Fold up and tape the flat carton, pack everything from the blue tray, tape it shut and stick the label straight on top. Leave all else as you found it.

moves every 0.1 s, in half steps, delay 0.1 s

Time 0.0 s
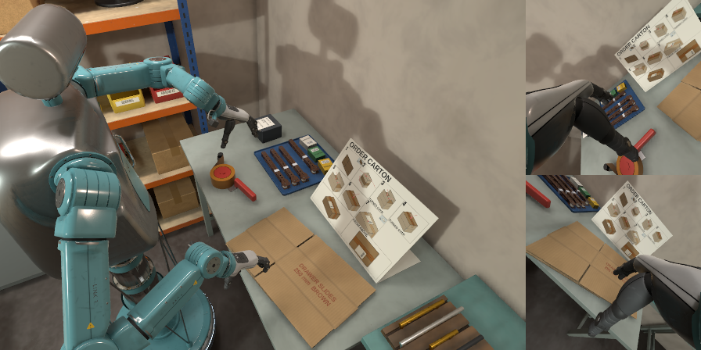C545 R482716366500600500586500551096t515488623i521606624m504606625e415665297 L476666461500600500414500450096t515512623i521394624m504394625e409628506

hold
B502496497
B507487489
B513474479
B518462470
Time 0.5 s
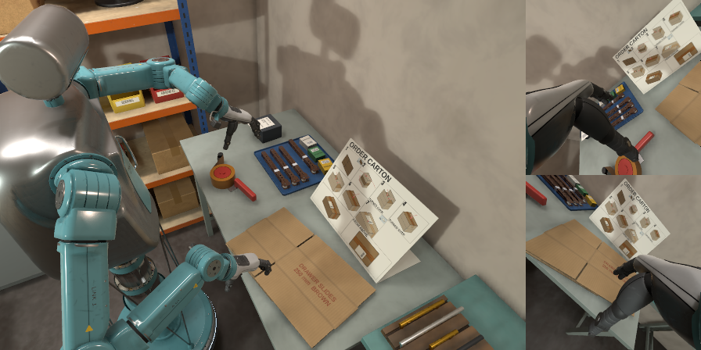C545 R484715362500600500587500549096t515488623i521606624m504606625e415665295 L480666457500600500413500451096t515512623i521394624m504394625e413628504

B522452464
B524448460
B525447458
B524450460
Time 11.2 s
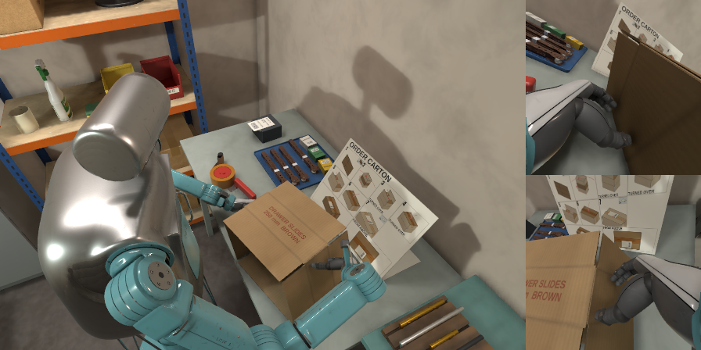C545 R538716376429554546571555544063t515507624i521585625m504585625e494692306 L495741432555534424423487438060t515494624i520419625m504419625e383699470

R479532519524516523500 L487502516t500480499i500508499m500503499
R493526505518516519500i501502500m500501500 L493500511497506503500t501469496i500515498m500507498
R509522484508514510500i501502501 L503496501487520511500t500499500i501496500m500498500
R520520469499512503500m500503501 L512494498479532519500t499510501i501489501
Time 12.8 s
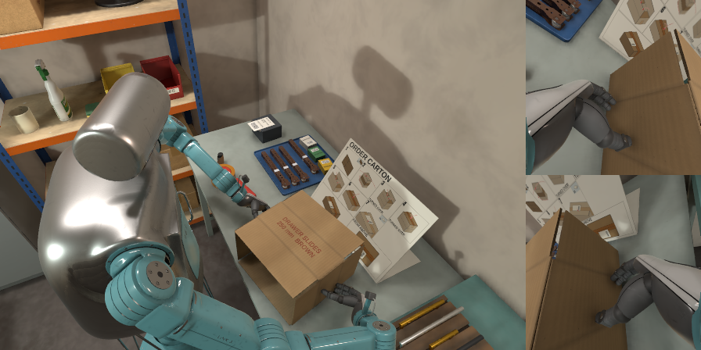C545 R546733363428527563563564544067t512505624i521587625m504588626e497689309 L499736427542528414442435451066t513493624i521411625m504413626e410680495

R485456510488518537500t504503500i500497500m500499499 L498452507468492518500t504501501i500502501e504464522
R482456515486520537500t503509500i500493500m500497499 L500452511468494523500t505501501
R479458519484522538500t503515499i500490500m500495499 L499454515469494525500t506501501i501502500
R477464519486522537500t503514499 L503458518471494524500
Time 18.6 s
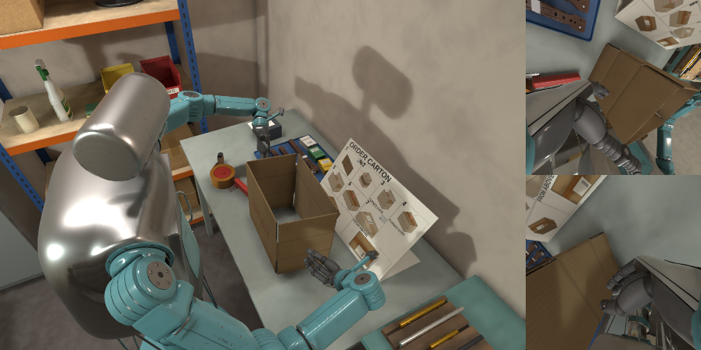C545 R530711378434504575509600504021t515527625i521563626m504563626e496689304 L495691472490478403489403523096t515525615i521382615m504379615e430658501

R515484499524466450500t499500500i500498500m500498500 L502446512503518439500t500503498
R515484499525466452500t500501500i500499500 L504448511504520438500i500497498
R515484499525466452500t501513497i500492498m500496499 L506452511505520440500t500501499
R512482498524466450500t500500501i500499500m500499500 L509456507507518440500
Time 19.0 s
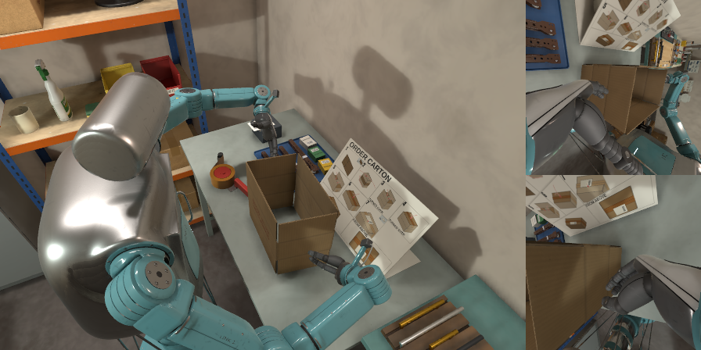C545 R532708377421518558540588527014t515531624i521560625m504561625e498686304 L495680475469490405451417525096t515529613i521377614m504377615e430656502

R512482498524466450500t500502500i500499500m500499500 L510462503507518440500
R512482498524466450500t499496502i500505502m500501501 L510466498505520440500
R512482498523466453500i500503501 L514472492505522440500e514494497
R512482498523466453500t500499500 L517480487504522438500e514496497
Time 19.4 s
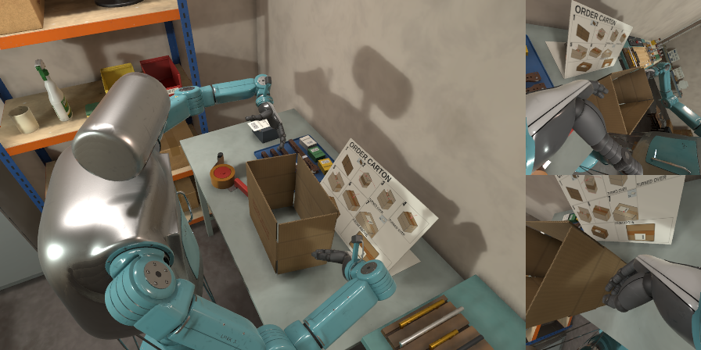C545 R534705376418539543557563553008t515536624i521557625m504559625e500684304 L496672476457511411423444530096t515529613i521377613m504377615e431654502

R510482498525466452500 L516486481503522439500
R510482498524464450500 L517490478503522441500
R510482498522464451500 L517496477503522441500
R510482498523464453500 L519500476504522438500
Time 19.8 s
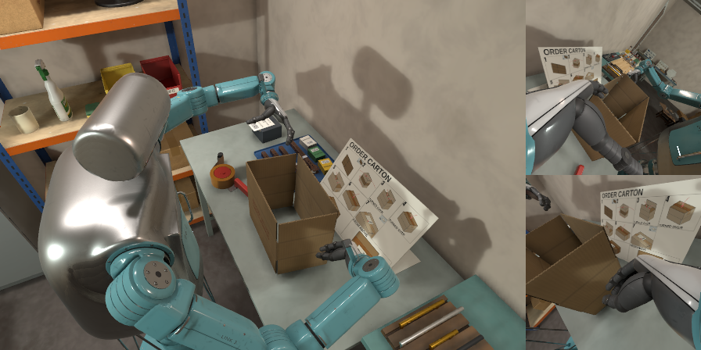C545 R537702375427560531558531576010t515535624i521559626m504559625e501684303 L500669473453535419412480542096t515529613i521377613m504377615e434655501

R509482496525466452500 L517504477504518438500
R509482496525466452500 L515506477504516438500
R507484497525466452500 L514508480506516438500e497512497
R506484500525464452500 L514512482509514439500e496510500
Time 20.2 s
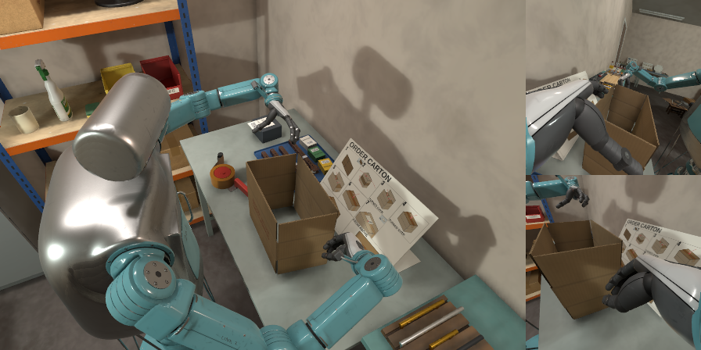C545 R540699374444578527541498591010t515535624i521559626m504559625e501683303 L504671468463557427418517555096t515529613i521377613m504377615e435658500

R506486500524464450500 L514514482509512439500e491514499
R504488500522466451500 L513516484511512438500
R501488504523466453500 L513516484513512437500
R500488506523464453500 L513520484515510439500
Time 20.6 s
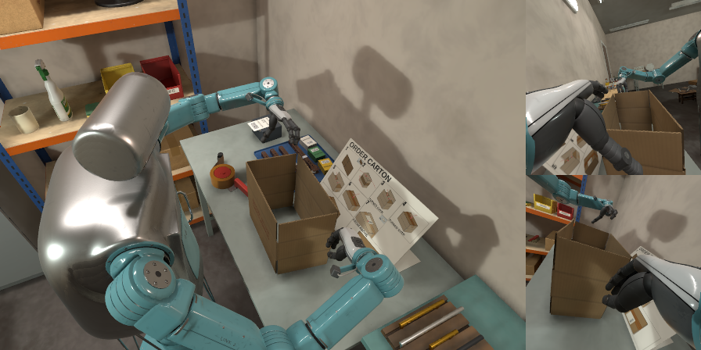C545 R542696374467590530512472595010t515535624i521559626m504559625e500683303 L508674465486574434438546564096t515529613i521377613m504377615e434661499

R499488509522464451500 L511520485518510440500
R499488513520466452500 L511520483519510442500
R493492526516474464500 L515514471515508454500
R489494538511484479500 L517508461508504471500e499510496
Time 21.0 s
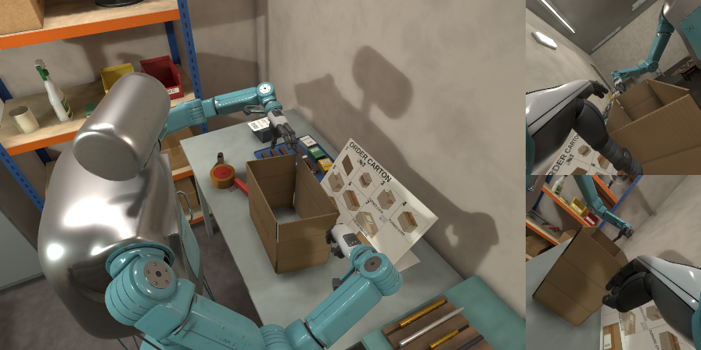C545 R543694377491591540476459588010t515535624i521559626m504559625e500684304 L511679462516581444467558574096t515529613i521377613m504377615e430665499

R489498534505492490500 L515502466505502485500
R493498520502496495500 L507500480
R497500508501498497500 L503500490501500497500
hold
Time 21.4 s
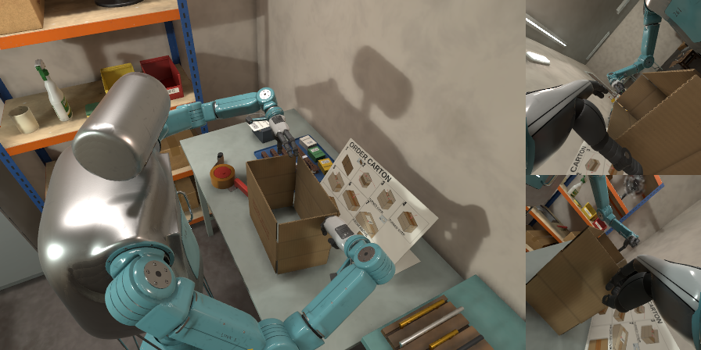C545 R541693383497590544464458583010t515535624i521559626m504559625e500685307 L515680456526581447477558578096t515529613i521377613m504377615e431667498

hold
hold
R500500500
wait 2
L499502503
hold
L500500500
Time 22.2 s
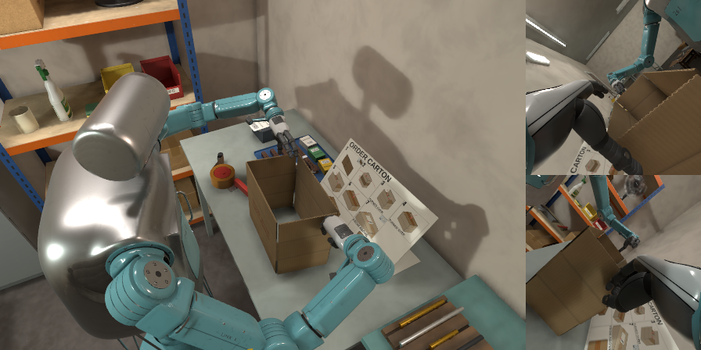C545 R541693383497590544464458583010t515535624i521559626m504559625e500685307 L515680455527581447477558578096t515529613i521377613m504377615e431667498

hold
hold
R497500514 L503500486
R492500529500498500500 L508498471500498500500
R487496539497498497500 L516500458501498504500
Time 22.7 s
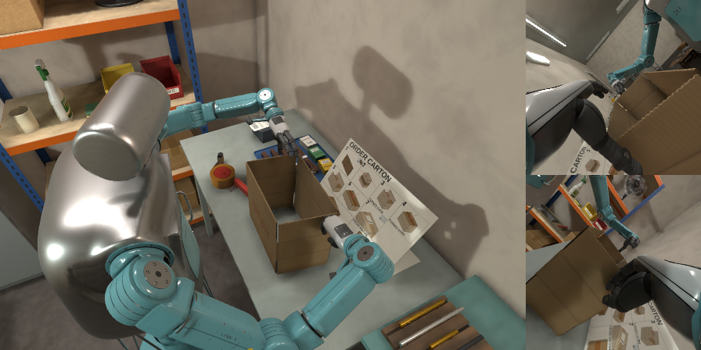C545 R541693384497590544464458583010t515535624i521559626m504559625e500685308 L515680454527581447477558578096t515529613i521377613m504377615e431667498

R485492544492500497500 L521502449505498507500
R485492544492502497500 L521506449507500508500
R485494540492502497500 L519512454507500508500
R484502538492500497500m500504501 L516514458507500508500
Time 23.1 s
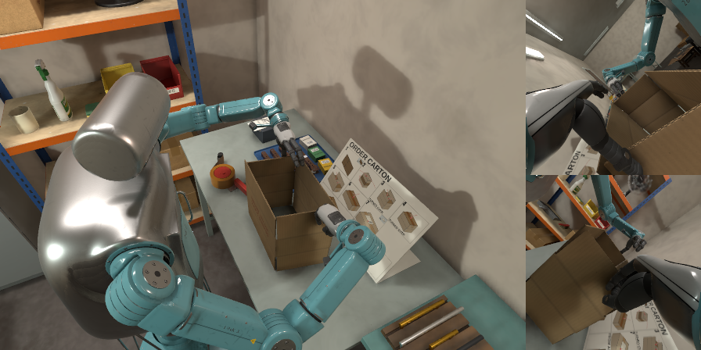C545 R538692393499592540463462585008t515535624i521559626m504556624e501684313 L519681445524584450474555580096t515530612i521377613m504377615e436668496

R484504536492500497500m499507502 L516516462507500508500
R490504525m499508503 L510510477
Rm499509503 L505504490
Rm500509503 Lt499498501
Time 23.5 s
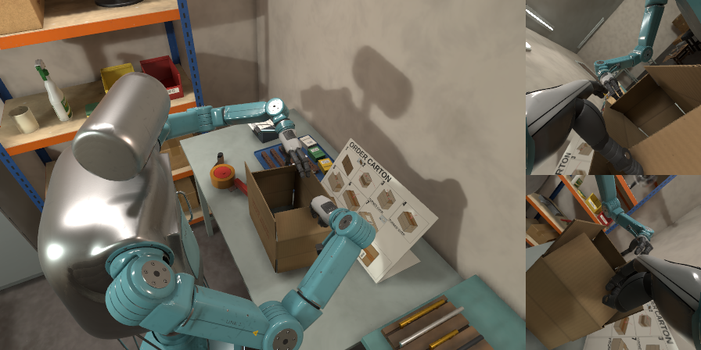C545 R536693399501593535463468587008t515535624i521559626m504556624e502683317 L521683439519587455471549582096t516531612i521377613m504377615e440668493

hold
Rm500509503
hold
R486504509497500499500 L502508495501500502500t499496502
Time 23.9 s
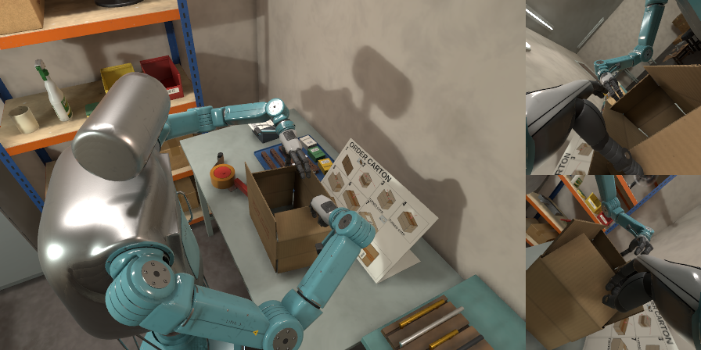C545 R536693399501593536463467587009t515535624i521559626m504559625e502683317 L522683438519587455471549582096t515532611i521377613m504377615e441668493

R467512521493500498500m500507502 L508518488502498506500
R452518527491500499500 L512528481508498510500t499495503e519494493
R448520522490500497500 L514538475515500511500
R450522515490500497500m500504501 L515546471522500513500
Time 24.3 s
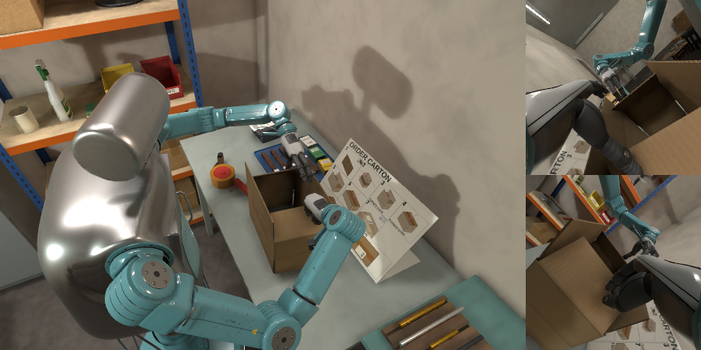C545 R530694402502595532463471588010t515535624i521558625m504561626e501685318 L523686436516589458468545584096t515531612i521377613m504377615e443667492

R450526508490500497500 L513550472525502516500t499496502
R451528506493500498500i500502500m500502501 L510554475527502515500
R452532503491500499500i500503500m500501501 L509556479527502515500t499497501
R461532504490502497500m500500501 L508560482530502517500t499498501
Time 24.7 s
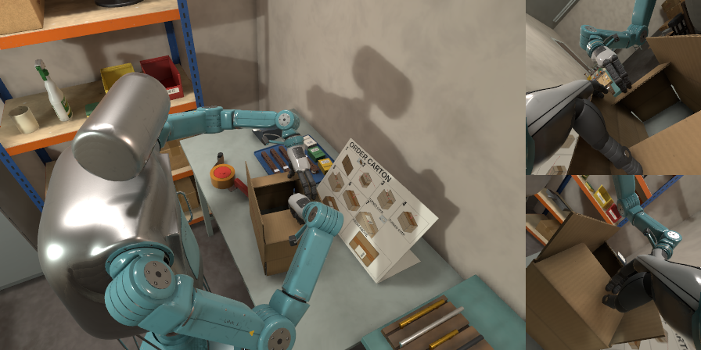C545 R520698404505596526463477590010t515535624i521557625m504563626e497689317 L525696431505597476465525590096t515529613i521377613m504377615e450665488

R477532507490502497500i501504501m500499500 L506562487532502518500t500501500
R489526506493500498500 L503550492527502515500t500498501i500502501m499502500
Rt503505499i500498499m500496498 L504528499514500508500t500494504i500504503m499503501
R501506502498500501500t502509498i499494499m500495498 Lt500492505i500505503m499504502
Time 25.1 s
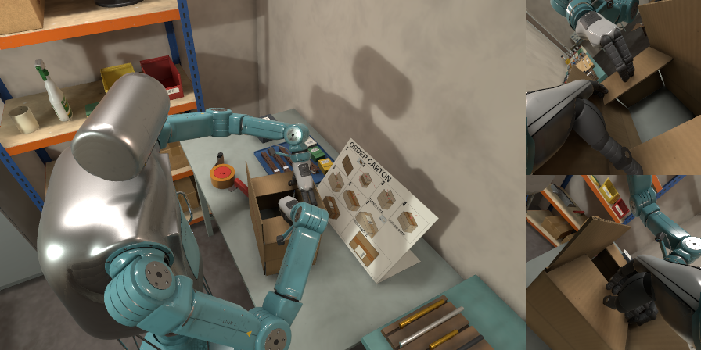C545 R515704405507598521463484591012t514534624i521561625m504563626e495691317 L525707429493600497465500594096t515531612i521378613m505377614e458664482

Rt502510497i499493498m500495498 Lt501491505i500505502
Lt501493504i500503501
Rt499492502i500503501m500501501 Lt500496502i501500500m499503501
Rt499491503 Lt500499501i500498499
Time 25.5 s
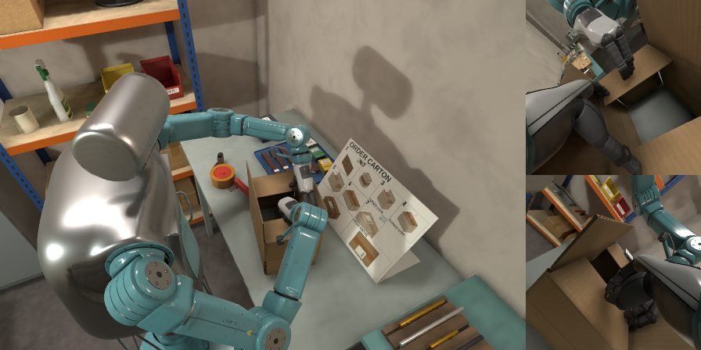C545 R515704405507598520463484592000t516543622i521555624m504557624e495691317 L526708429493600499465499594096t515526615i521384616m505376614e459664482

Lt500501500i500497499m499502501
Re512488487 Li500497499
Re523476476 Li500497499m499501501
Re521476477 Lt500500499i500498499
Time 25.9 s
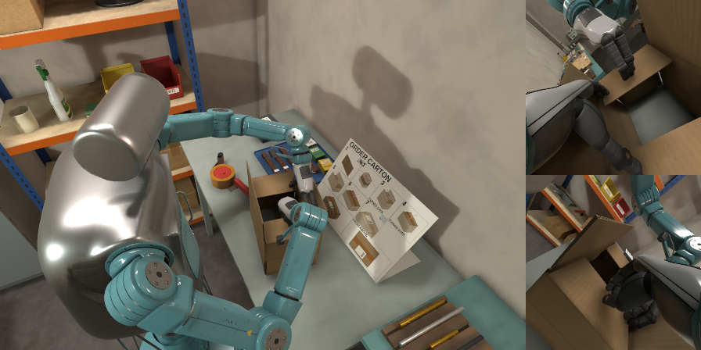C545 R515704405507598520463484592009t515535624i521559625m504559625e496690316 L526708429493600499465499594096t515527615i521380615m505376614e459664482

Rt500498500 Lt500501499
Li500499499
Rt501498500
hold
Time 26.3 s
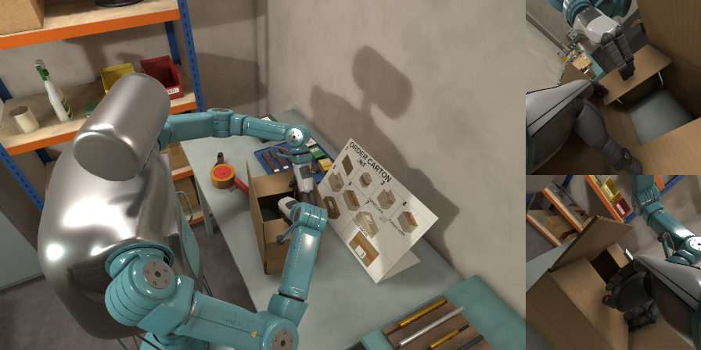C545 R515704405507598520463484592009t515534624i521559625m504559625e499687314 L526708429493600499465499594096t516528614i521379614m505376614e459664482

hold
R503502501 L501506504 B499500500
R510502503 L506506504t500501500 B496500500
R517500504 L513506506 B493500500
R519500506 L518506508 B490500500
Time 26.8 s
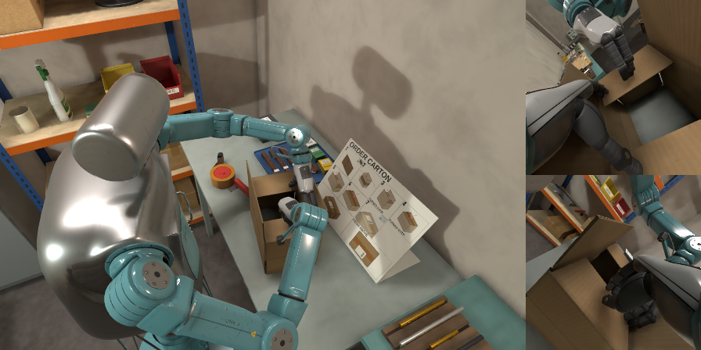C545 R515704405507598520463484592009t515534624i521559625m504559625e499687314 L526708429493600499465499594096t516528614i521378613m504376614e458664481

R522500507 L523506509 B488500500
R522500507 L523504509 B488500500
R520500507 L521504509 B490500500
R517500504t500500501 L515504507 B493500500
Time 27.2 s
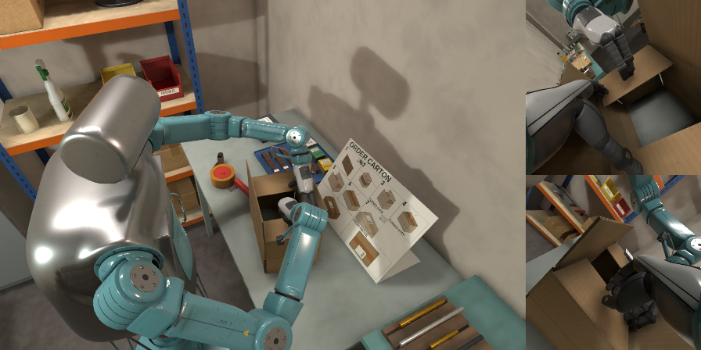C545 R515704405507598520463484592010t515534624i521559625m504559625e495685315 L525708429493600499465499594096t516529614i521378613m504376614e457663477

R510502503 B496500500
Rt500501500
hold
hold
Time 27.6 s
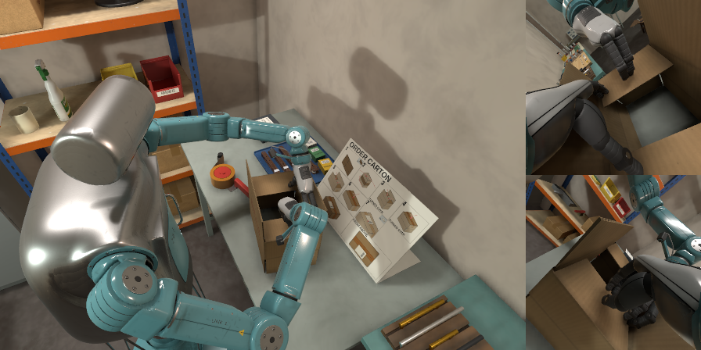C545 R515704405507598520463484592010t515534625i521559625m504559625e494685315 L525708429492600499465498594096t516529614i521378613m504376614e456662475

hold
R500500500 L500500500500500500500
Re506492493
Re514480486
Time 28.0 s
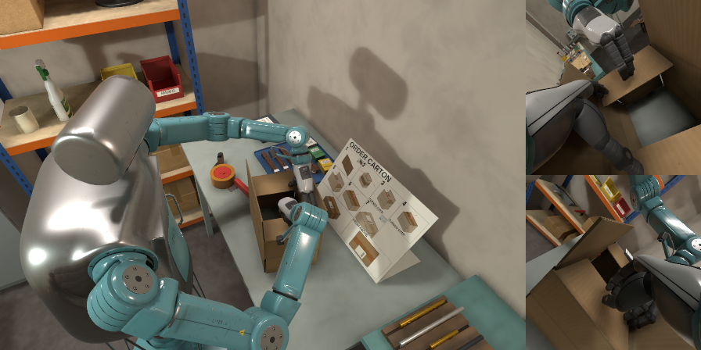C545 R515704405507598520463484592009t515535624i521559625m504559625e494685315 L525708429493600499465498594096t516529613i521378613m504377614e456662475

Re517476483
Rt499499500
Rt500499500
hold
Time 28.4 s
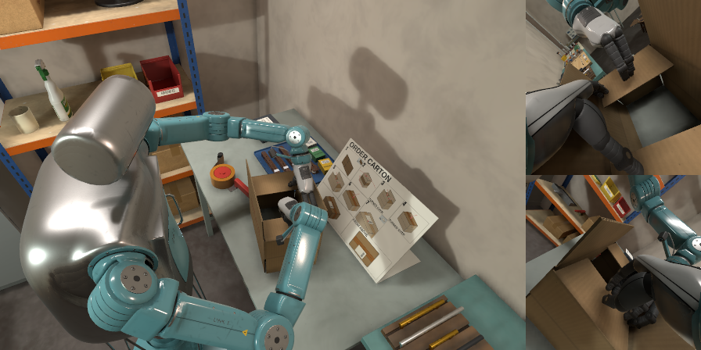C545 R515704405507598520463484592009t515535624i521559625m504559625e497681312 L525708429493600499465498594096t516530613i521378613m504377614e456662475

hold
R494476500500508500500
R483452500500518500500
R468440499500522500500
R457438499500520500500
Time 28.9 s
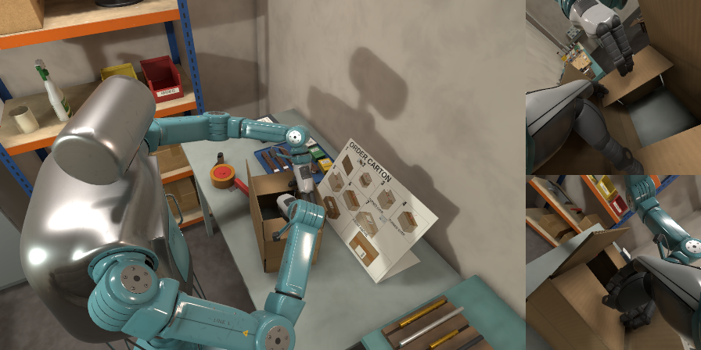C545 R513699405509598519469484594010t515534624i521559625m504559625e497680311 L525708429493600499465498594096t516530613i521378613m504377614e456662475

R463422499500512500500
R476408498499506498500t500497500i500504500m500503500
R469418503497504486500t500492500i500509500m500509500
R452440510492504473500t500487500i500514500m500514500
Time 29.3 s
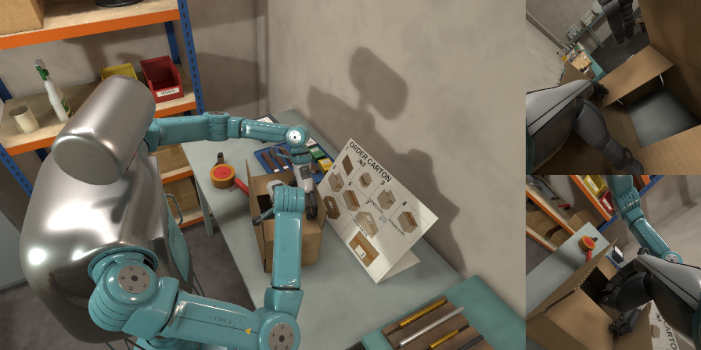C545 R506683405511598518478484596011t515533624i521559625m504560625e500675312 L525708429493600499465498594096t516530613i521378613m504377614e456662475

R435464516488504464500t500488500i500512500m500512500
R429480521487502456500
R427492521487502454500
R431502520487502456500e508448572
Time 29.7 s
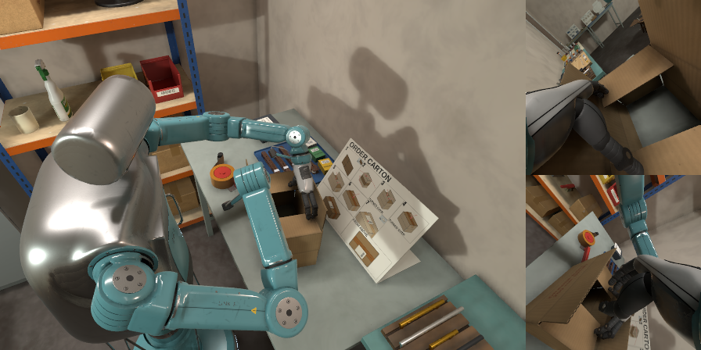C545 R495674407536593511479497598038t515520624i521574625m504574625e504667322 L525708429493600499465498594096t516530613i521378613m504377614e456662475

R453526516492502469500e506458545
R481548512495502482500e500490517
R512540508498504490500
R529522508501506491500
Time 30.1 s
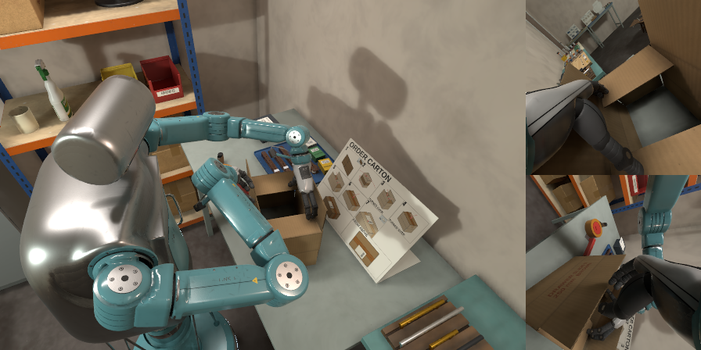C545 R485678411557582504481508598040t515519624i521574625m504574625e505660332 L525708429493600499465498594096t516530613i521378613m504377614e456662475

R526512507502506493500
R519512504500506496500
R523512504500504500500
R533510507
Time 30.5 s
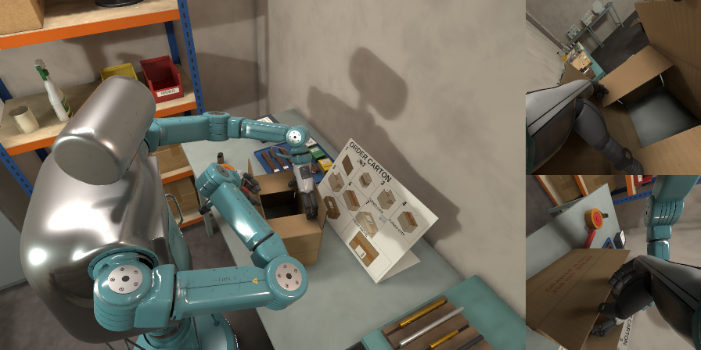C545 R490682412562579502486508599040t515519624i521574625m504574625e505661331 L525708429493600499465498594096t516530613i521378613m503377614e456662475

R539512507499500503500i500500501
R541516508499500503500
R543520505501498504500i500501501
R542524503504498505500e496524472
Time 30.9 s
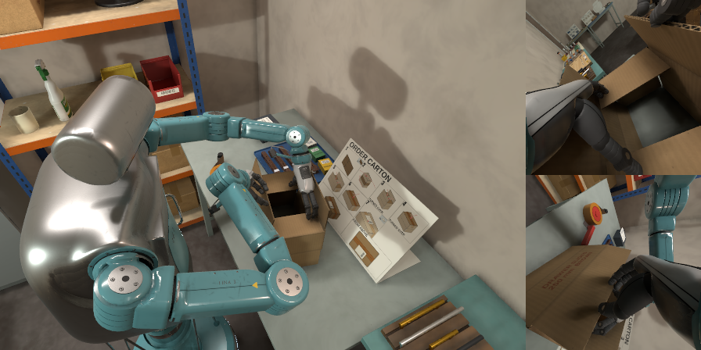C545 R496683413561580502486508599039t515519624i521573625m504574625e505662328 L525708429493600499465498594096t515530613i521378613m503377614e456662475

R542530503504496505500e493528471
R540534504505494507500i500502500
R533542502505494513500i500503500
R522550500504494522500 L496496501498504501500t500496502i500503502m501505503
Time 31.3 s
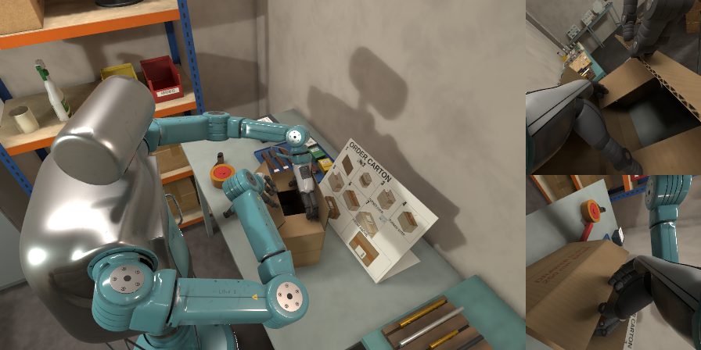C545 R504688415558581508482503598040t515519624i521573625m504575625e504666322 L525708429493600499465498594096t515530613i521378613m503377614e456662475

R510554498503494535500 L480456499498518501500t500486506i500510505m500508504
R499554496501494549500m502499499 L465410498500530500500t500473510i499518507m500512505
R494548496502494555500i501500500m501500499 L467386502500524500500t502465510i499522507m500514504
R490542495503496552500t504499501i500499500 L478386509498508501500t502471507i499518505m500511503
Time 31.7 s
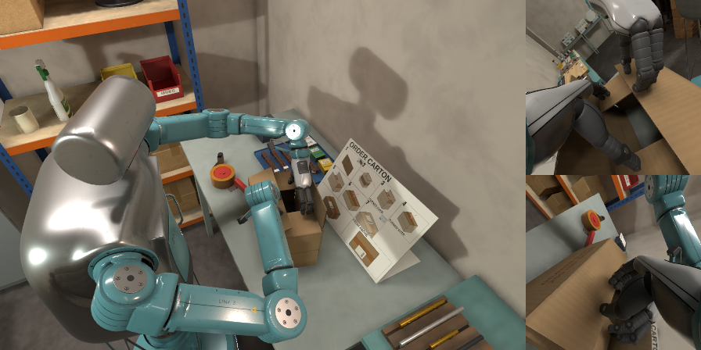C545 R506697415537592512479496598040t512520624i521576625m504574625e503670317 L522699429493600500476498597096t515517619i521388618m504385618e456659476

R492528497502498533500m499500501 L494410517495488504500t499519493i501487496m500495500
R496514500501500515500t506499501m499500501 L507440525493472505500t498524494i501486498m500497503
L511468524489458506500t499516498i501494502m500503505e480486527
Rt507499500 L511482524488450507500t500499502i500506505m500509505
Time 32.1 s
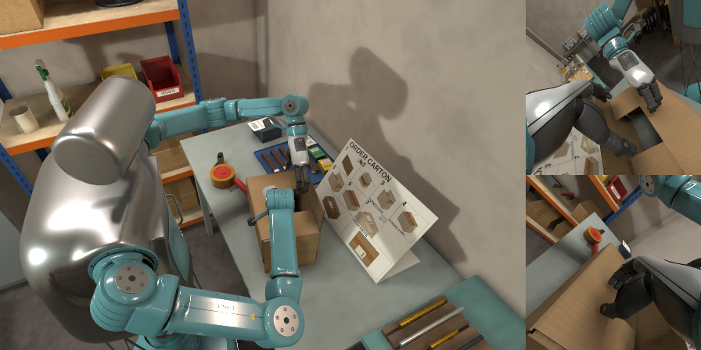C545 R504702414514598513478490597040t512520624i521575625m504575626e501673316 L520680431491600497470500595096t516513621i521389620m504388621e456652480

Rt507500500 L511490524486446508500t500497502i500512504m500511502
Rt508500500 L513492523485444506500t500494502i500514502m500511500
L515492522487446505500t500490502i500509501m500512500
L510496515493466503500t500489501i500509500m500512500
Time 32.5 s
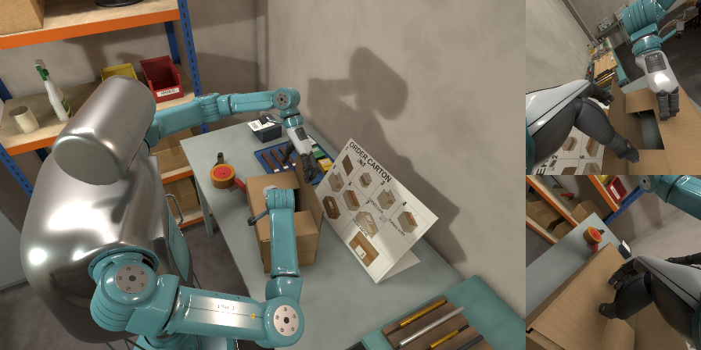C545 R504702414514598513479490597041t514519624i521575625m504575626e502673316 L522677436490598484437506577096t515513623i521401625m504401625e449652486

Li500512500m500512500
R497508499 Lt500491500i500512500m500512500
R500500500500500500500 L500500500500500500500t500488500i500513500m500512500
Lt500486500i500512500m500511500
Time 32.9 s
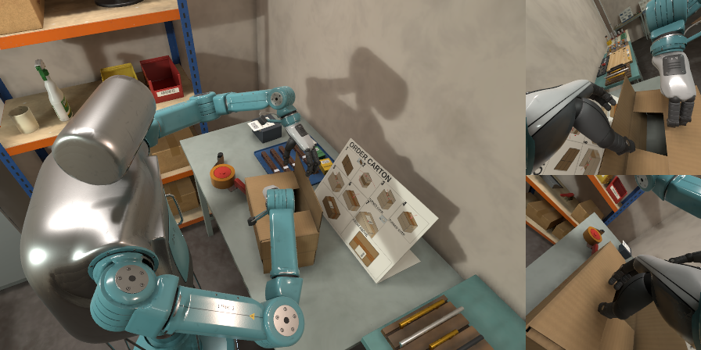C545 R504702414514598513479490597040t515519624i521575625m504575626e502673316 L523676437492597479426508566070t515501624i521414625m504416625e447652488

Lt500488500i500505500m500505500
Lt500488500i500505500m500503500
Lt500489499i500508499m500504499
Rt502499501 Lt502475495i500519496m500510497
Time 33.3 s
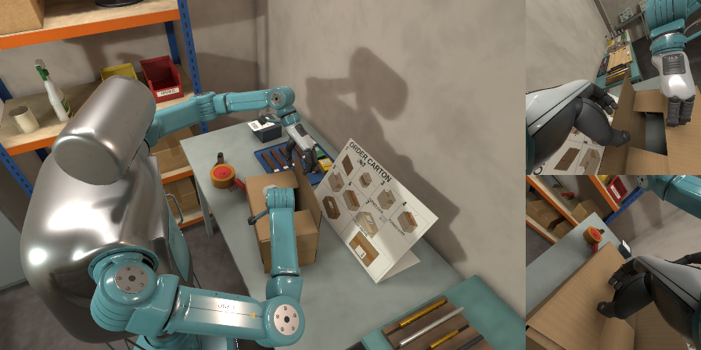C545 R504701414514598513479491597040t517519624i521575625m504575626e502672316 L523676437492597479425508566045t515485624i521424625m504425625e447652488

R498506501 L501502504498496501500t503467490i499523493m500513496
R496512500501500504500 L505502509496486501500t499504501i500494501m500497501
R493516498t502499500 L508502516493474505500t498517504
R495514498501500504500t502500500 L512500521489460506500i501484504
